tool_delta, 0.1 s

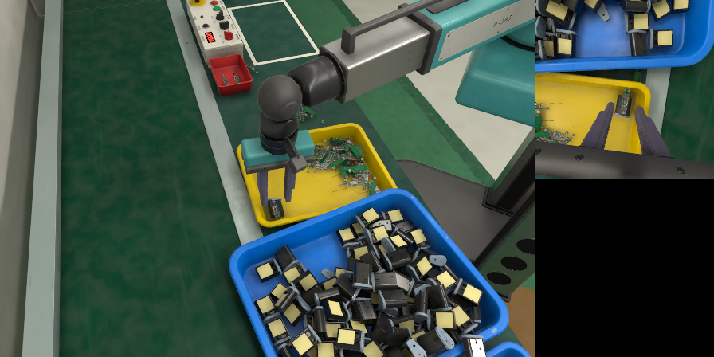R 22 698 520, 0 100 0, -97 0 -23, 40. Camera 1509, 1 77 63, 100 -1 0

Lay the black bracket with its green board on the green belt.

R499499520500500500501
